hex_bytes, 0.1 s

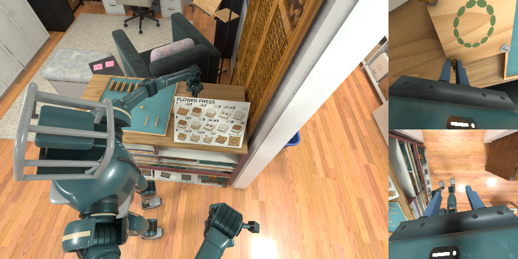R 84 709 57, 0 100 0, 13 0 -99, 58. L 15 1019 902, 0 100 0, -77 0 64, 13. Base. Camera 1952, 1 85 52, 100 -1 0

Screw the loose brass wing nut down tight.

8008008008008008007948008008007FF801AA3E38800800800
